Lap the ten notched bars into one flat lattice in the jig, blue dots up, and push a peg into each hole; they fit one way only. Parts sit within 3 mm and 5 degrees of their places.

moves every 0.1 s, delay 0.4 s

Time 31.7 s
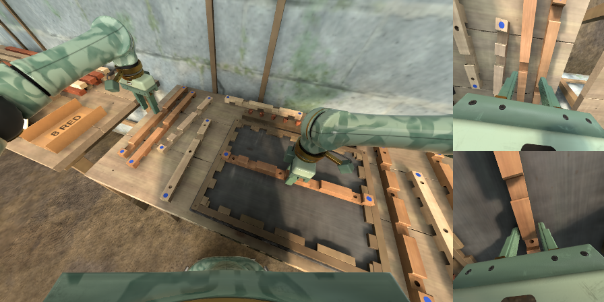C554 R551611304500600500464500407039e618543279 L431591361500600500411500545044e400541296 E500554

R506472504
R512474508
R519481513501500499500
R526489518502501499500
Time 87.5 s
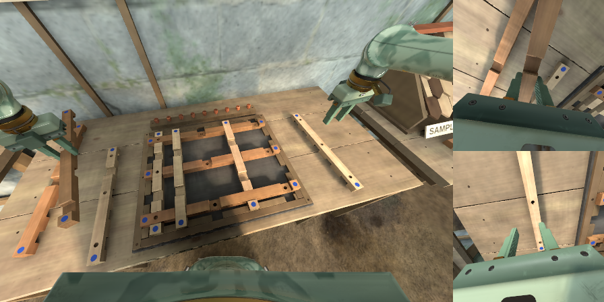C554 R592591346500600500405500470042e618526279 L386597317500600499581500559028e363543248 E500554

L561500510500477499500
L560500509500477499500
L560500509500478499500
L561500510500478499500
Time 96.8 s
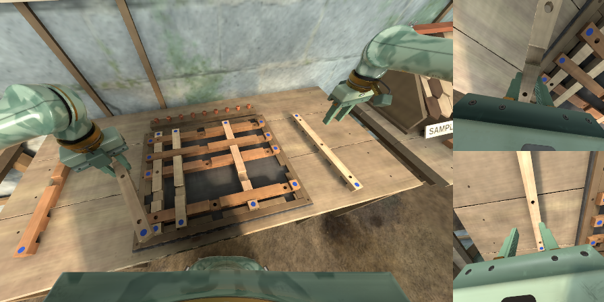C554 R592591346500600500405500470042e618526279 L430597303500600499572501569028e370549264 E500554

L546500508500464499500
L547500507500463499500
L547500507500463499500
L547500508500464499500
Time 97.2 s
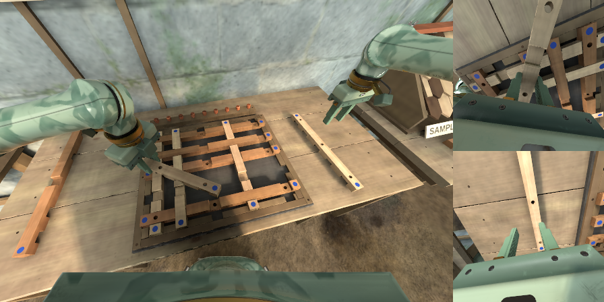C554 R592591346500600500405500470042e618526279 L451597306499600500523500597028e383547282 E500554

L547500508500464499500
L547500508500463499500e544492521
L547499508500463499500e544493517
L547500508499463499500
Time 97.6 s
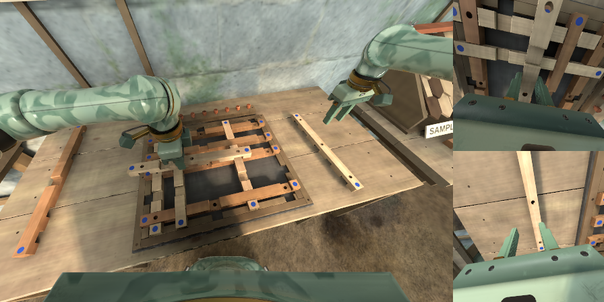C554 R592591346500600500405500470042e618526279 L472598310499600500468500595028e401543297 E500554

L547500508499464499500
L547500508500464499500
L547500507500463499500
L547500508500464499500
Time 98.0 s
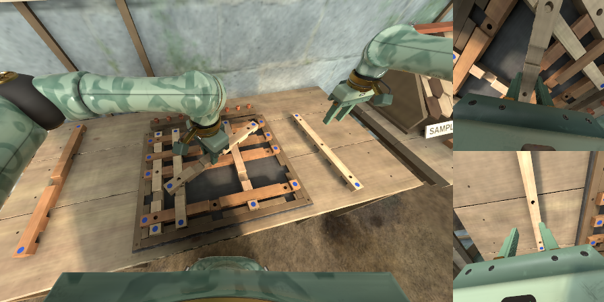C554 R592591346500600500405500470042e618526279 L493598313498600499422499563028e422539305 E500554

L550502509500465499500
L551505509500469499500
L547508508500479499500
L540510507501489499500
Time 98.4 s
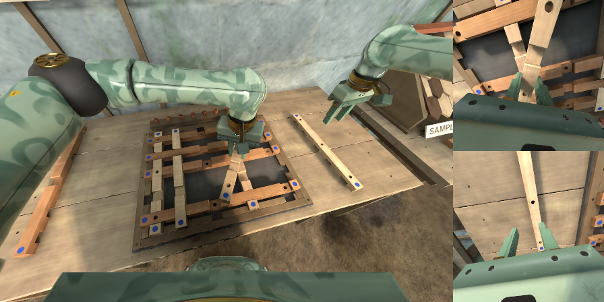C554 R592591346500600500405500470042e618526279 L513599317498600498401498512028e444534306 E500554

L529509505501495498500
L517506503
L507503502
hold
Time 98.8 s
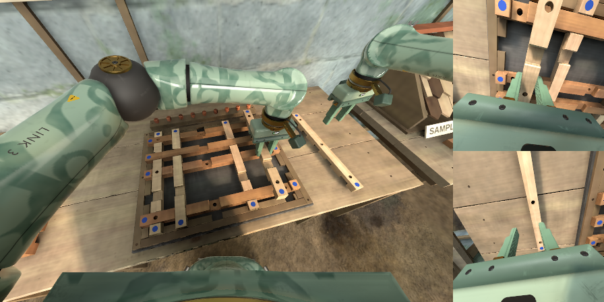C554 R592591346500600500405500470042e618526279 L534602320498600497402498479028e466536302 E500554

hold
hold
L500500499
L500502499500499500500
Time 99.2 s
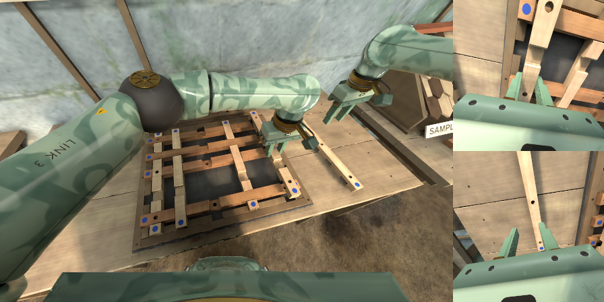C554 R592591346500600500405500470042e618526279 L538604321500600498403499477028e471538300 E500554

L500504500
L500505500
L500505499
L499504499
L499504500
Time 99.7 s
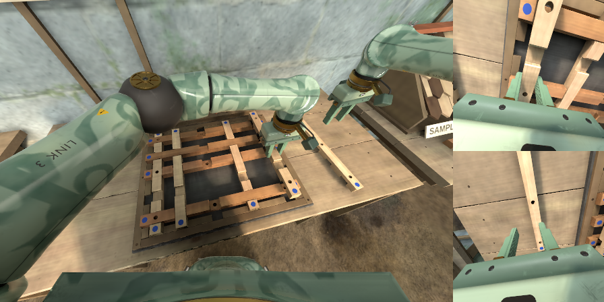C554 R592591346500600500405500470042e618526279 L539605321500600498403499477028e471539300 E500554

L500505500
L500504499
L500503500
L500503500
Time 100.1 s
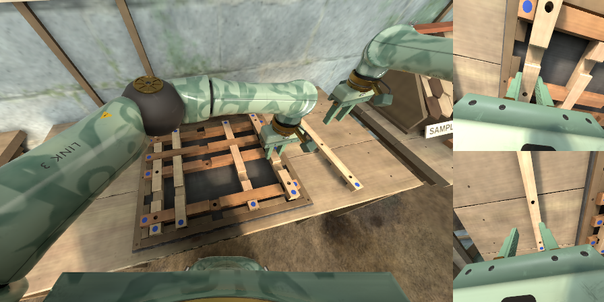C554 R592591346500600500405500470042e618526279 L538608321500600498403499477028e471540300 E500554

L500504499500500501500
L500505499502500501500
L500505499
L500503499
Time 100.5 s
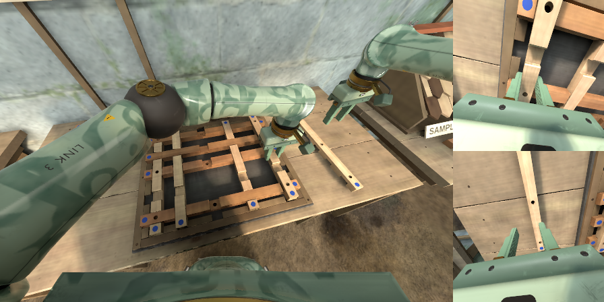C554 R592591346500600500405500470042e618526279 L539610321500600498403499477028e471541300 E500554

hold
hold
L500500499500500500513
hold
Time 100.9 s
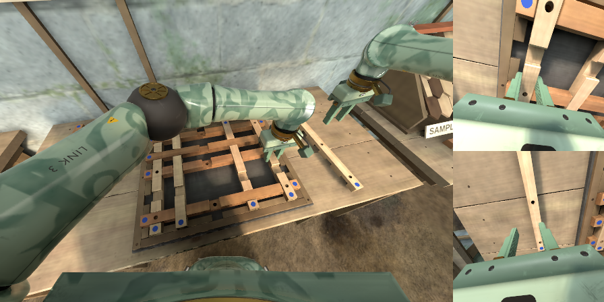C554 R592591346500600500405500470042e618526279 L539612321499600500403499477028e472542299 E500554

L499499500
L499498500
L500493500
L499486499
L496475499
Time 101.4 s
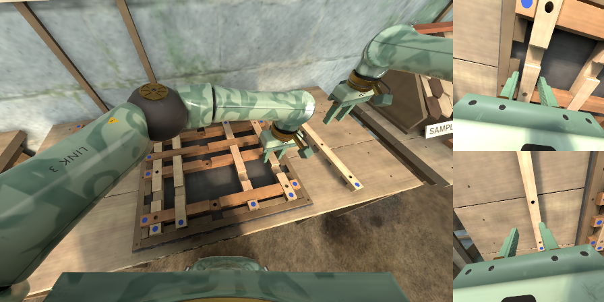C554 R592591346500600500405500470042e618526279 L539612321499600500403499477041e472542299 E500554

L491467499
L480470499
L469478500
L455488501
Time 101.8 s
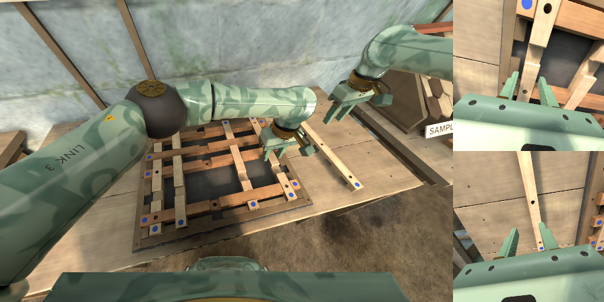C554 R592591346500600500405500470042e618526279 L538607321499600500403499477041e470538300 E500554

L446497500
L441501500500501500500
L439502500
L439502500499501501500e441502496
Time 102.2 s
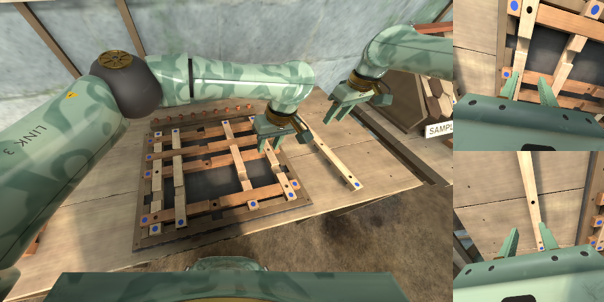C554 R592591346500600500405500470042e618526279 L528596321499600500403499477041e455530305 E500554

L439502500499501501500e443505492
L438503500
L439503499499501501500
L439502499
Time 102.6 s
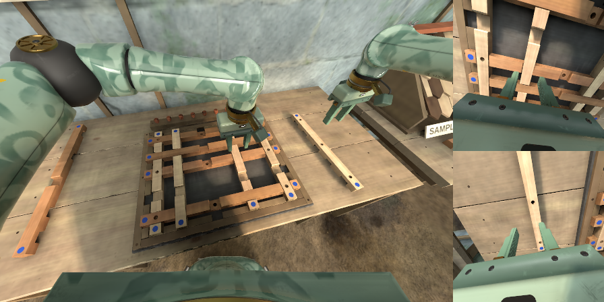C554 R592591346500600500405500470042e618526279 L502596322500600501403500478041e429530306 E500554

L438502500500501500503
L438502500500501500500
L438502500
L439502500499501501500
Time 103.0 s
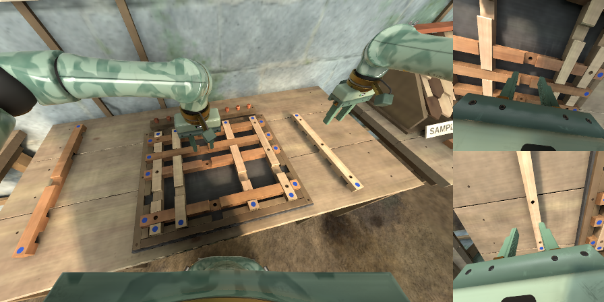C554 R592591346500600500405500470042e618526279 L475597322500600500402500479041e404531298 E500554

L439503500
L439503500500501501500
L438502500500502501500
L439502500
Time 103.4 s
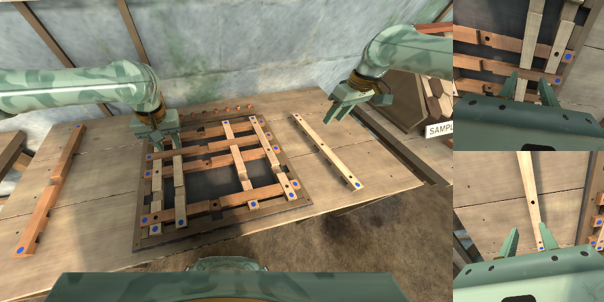C554 R592591346500600500405500470042e618526279 L448598322500600500402500480044e384533284 E500554

L438502500
L439502500500501501500
L440502500
L440501500
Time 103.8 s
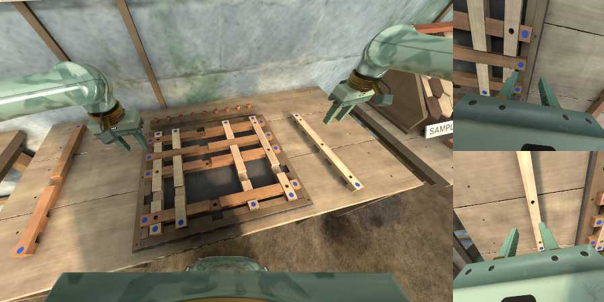C554 R592591346500600500405500470042e618526279 L421599323500600499401500483044e371536268 E500554

L441501500
L447502500
L455501500
L469500500
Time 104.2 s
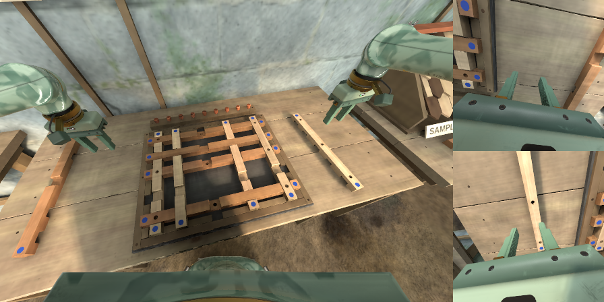C554 R592591346500600500405500470042e618526279 L394600323500600499401500484044e366537256 E500554

L481500500
L491500500
hold
hold
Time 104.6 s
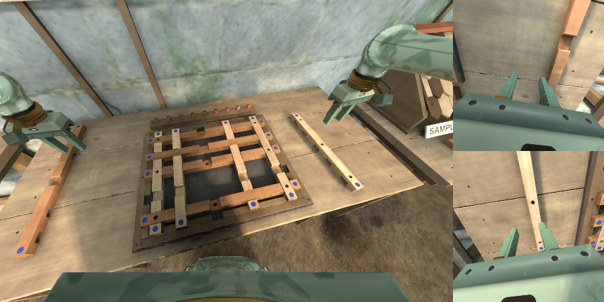C554 R592591346500600500405500470042e618526279 L373600323500600499401500484044e364538252 E500554

hold
L500499500500501500500
B499500501
B496500510
B490499523
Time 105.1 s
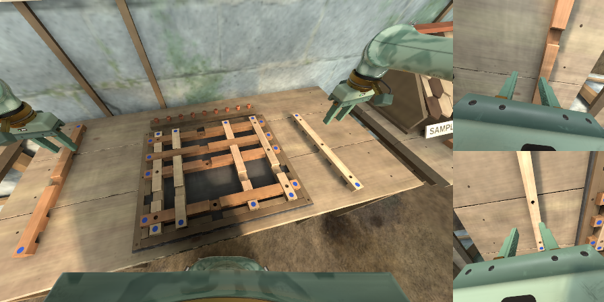C554 R592591346500600500405500470042e618526279 L369600323500600499401500484044e364538252 E500554

B487498530
B490499523
hold
hold
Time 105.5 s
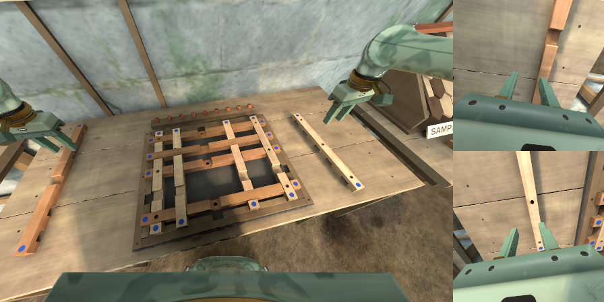C554 R592591346500600500405500470042e617526279 L369600323500600499401500485044e364538249 E500554

hold
hold
L500499498
hold
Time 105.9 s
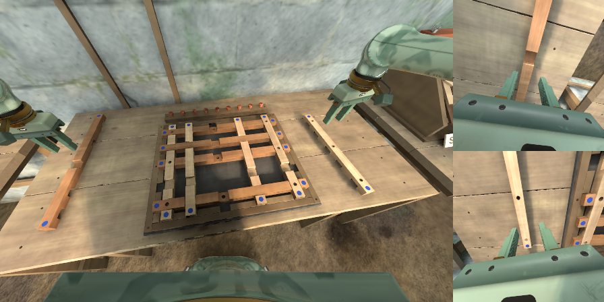C554 R592591346500600500405500470042e618526279 L369600324500600499401500485044e365538252 E500554

hold
hold
hold
L500507499
